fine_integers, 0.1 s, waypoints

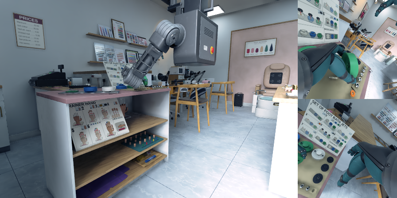R 542 -333 1101, 0 0 -100, 100 0 0, 96, tips 15 -12 123, 21 106 124, 4 106 125, -13 107 122. L 524 -110 879, -52 -72 -47, -81 59 0, 83, tips 15 3 125, 23 -95 126, 6 -95 126, -11 -43 55. Base. Camera -437 950 916, 65 -75 -15, -76 -65 0
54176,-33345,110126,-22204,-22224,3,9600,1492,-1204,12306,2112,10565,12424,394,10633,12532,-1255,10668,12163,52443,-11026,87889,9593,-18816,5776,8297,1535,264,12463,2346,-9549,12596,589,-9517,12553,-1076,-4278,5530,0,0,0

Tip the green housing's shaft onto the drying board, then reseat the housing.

54166,-33343,110126,-22203,-22224,7,9600,1492,-1200,12307,2113,10562,12425,393,10631,12533,-1256,10666,12164,52471,-10998,88371,10301,-20203,5143,6859,1773,-2588,12559,2203,-7936,12749,597,-8018,12423,-1078,-4281,5523,-62,4,0
